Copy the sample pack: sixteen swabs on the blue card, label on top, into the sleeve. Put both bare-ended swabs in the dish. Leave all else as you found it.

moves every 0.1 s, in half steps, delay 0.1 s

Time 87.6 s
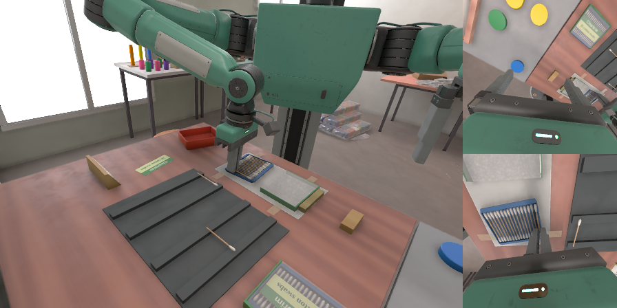C529 R507591382495600504440500420004e431502417 L579543313501600500406501535110e664503348

hold
R499500502499498502510
R501500503499500502505
R501498503500500500500
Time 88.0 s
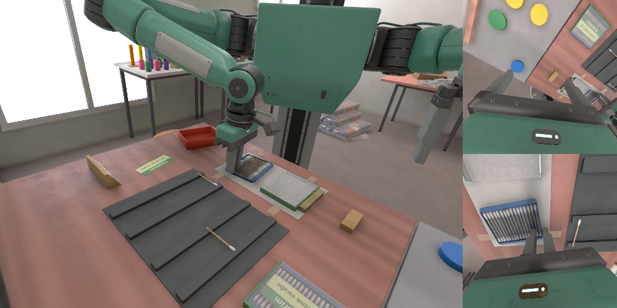C529 R507591382494600504441500419014e431502417 L579543313501600500406501535110e664503348

hold
R499496502500498500500
R499486502500494500500
R498478503500486500539
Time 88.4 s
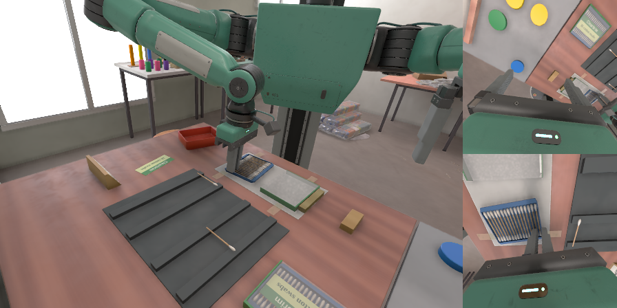C529 R507591382494600504442500419009e431502417 L579543313501600500406501535110e664503348

R494476506501476498500
R489478505501468498500
R485482505499464497500
R483488508499464497500
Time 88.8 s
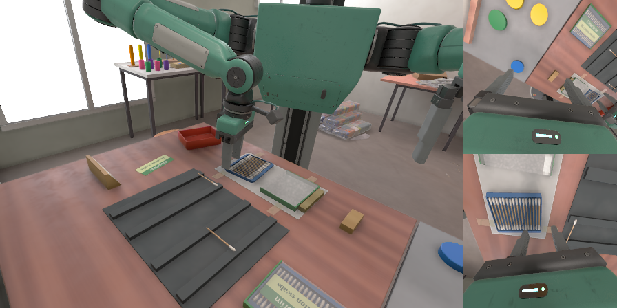C529 R505586383494600504459501409048e430500419 L579543313501600500406501535110e664503348

R480490508501464498500
R477490509500464500500e486494522
R476492511500464500500e485496523
R473492511501464498500e482502527
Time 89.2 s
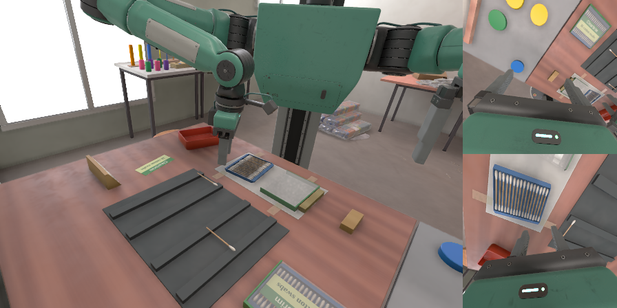C529 R500584384495600502486501401048e426499425 L579543313501600500406501535110e664503348

R471494512501464498500e480500530
R468496512501464498500
R468496512501464498500
R467498514499464497500
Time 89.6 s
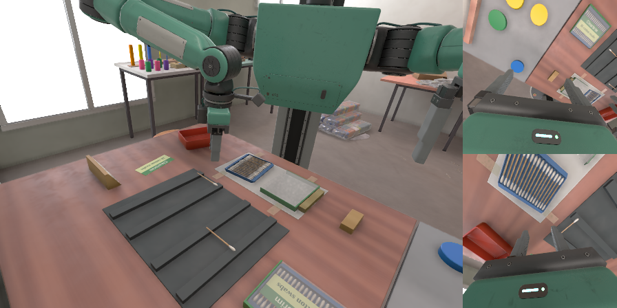C529 R494583387496600502514502401048e421499432 L579543313501600500406501535110e664503348

R464498515499464497500
R461500515500464500500
R458500516500464500500
R456502516501464498500
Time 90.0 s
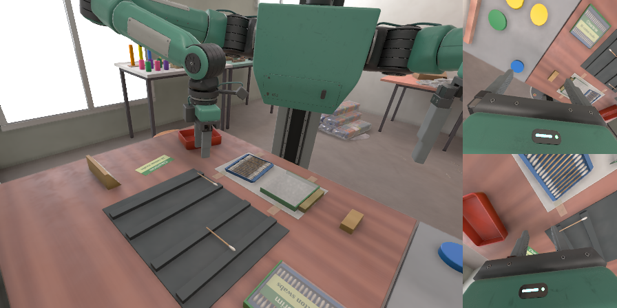C529 R485583390497600501541502409048e416501441 L579543313501600500406501535110e664503348

R453504517501464498500e480508549
R453506517500462500500e484504547
R452506519500464500500
R449510519501464498500
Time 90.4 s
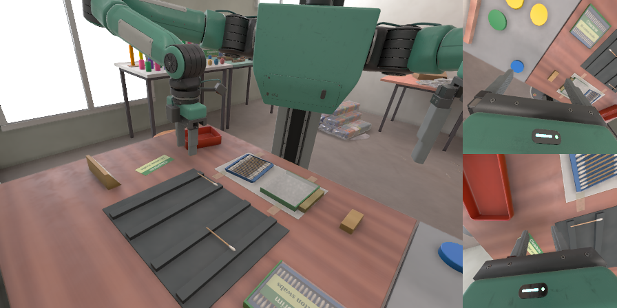C529 R475584393498600501565502424048e411503453 L579543313501600500406501535110e664503348

R447518518501466498500
R450526517500470500500
R465528513500478500500
R481526507500488500500
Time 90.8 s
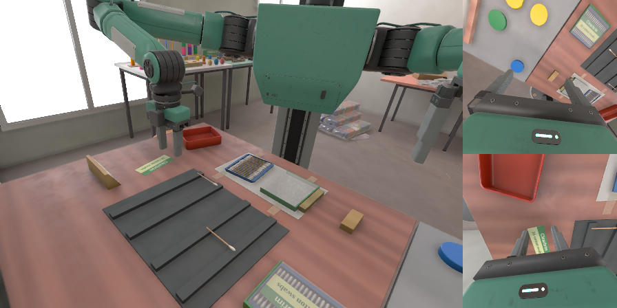C529 R464589397500600501582501442048e408507465 L579543313501600500406501535110e664503348

R492514504
R499502502500498500500
hold
hold
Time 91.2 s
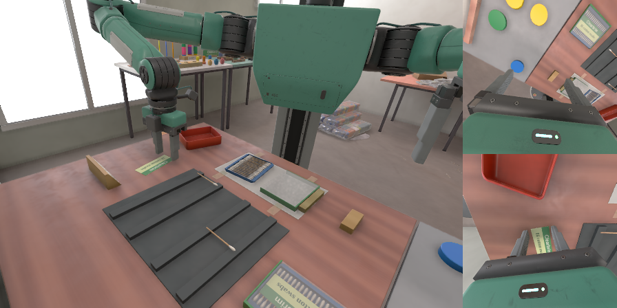C529 R462592397500600501584501446048e407509467 L579543313501600500406501535110e663503348

hold
R502512501
R502522501
R502516501
R502510501500502500497
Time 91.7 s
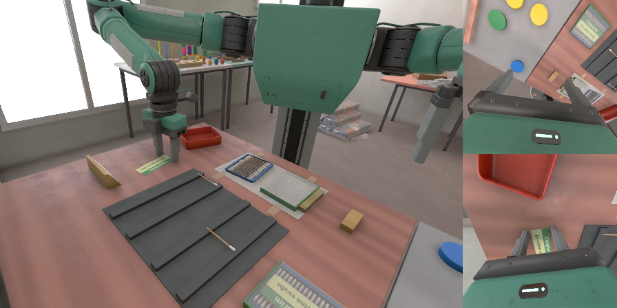C529 R462594397500600501584501446048e407510466 L579543313501600500406501535110e663503348

hold
R500510500500500500497
hold
R499510502500502500497
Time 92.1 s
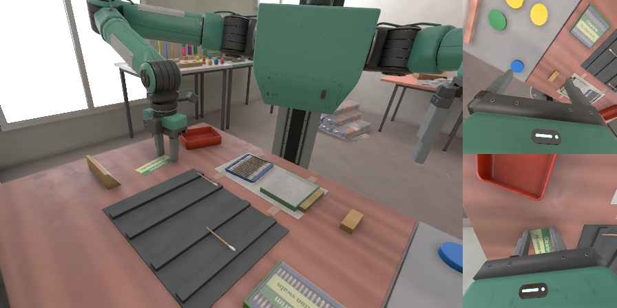C529 R462594397500600501584501446041e407510466 L579543313501600500406501535110e663503348

hold
R502510501500500500497
Re502494489
R501510503500500500497
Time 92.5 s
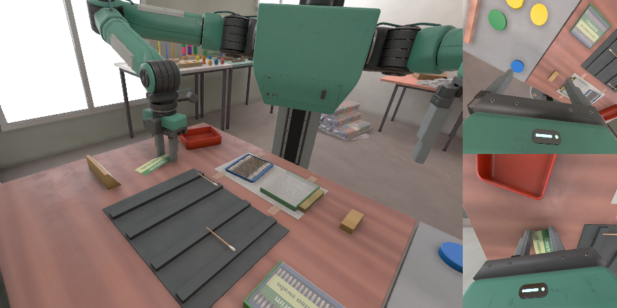C529 R462594397500600501584501445036e407510466 L579543313501600500406501535110e663503348

hold
hold
hold
hold
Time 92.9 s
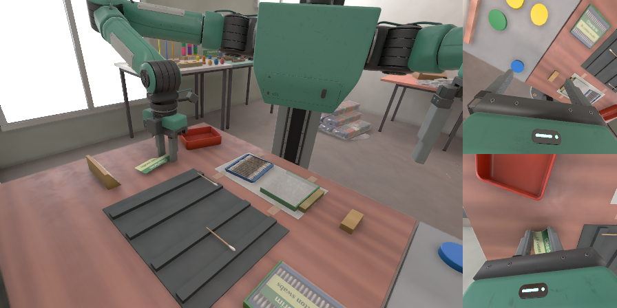C529 R462594397500600501584501446033e407509466 L579543313501600500406501535110e664503348

R499500502
hold
hold
hold
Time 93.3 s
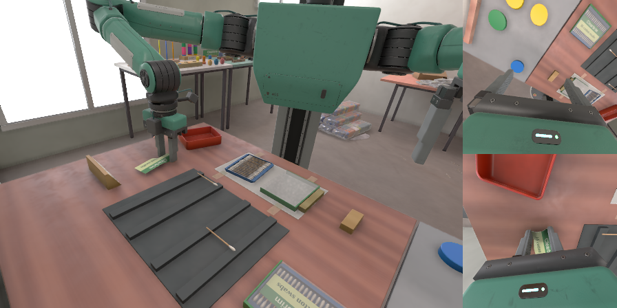C529 R462594397500600501584501446033e407509466 L579543313501600500406501535110e664503348

hold
R502496501
R502490501
R502480501
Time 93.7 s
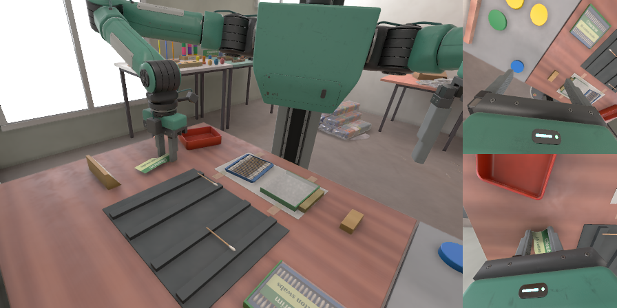C529 R462593397500600501584501445034e407509466 L579543313501600500406501535110e664502348

R501474503
R501482503
hold
hold
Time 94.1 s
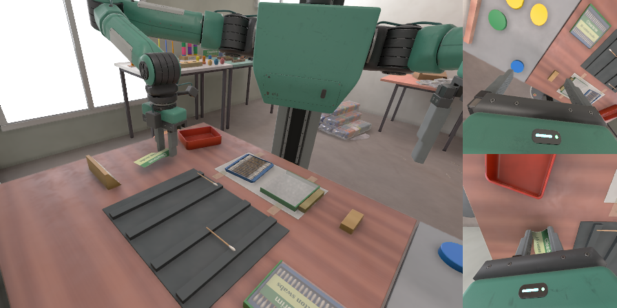C529 R462590397500600501584501445034e407508467 L579543313501600500406501535110e664502348

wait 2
R502482501
R509464501
R533450500500502500500
R559448501500504500500e511468462
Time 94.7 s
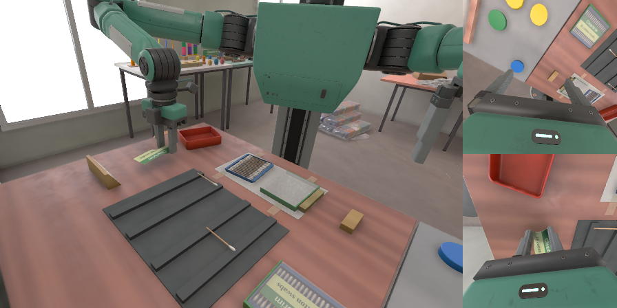C529 R463586397500600501584501445034e407507467 L579543313501600500406501535110e664502348

R583462502500504500500
R594478502500504500500
R599490503500504500500
R599496503500504500500e537478407
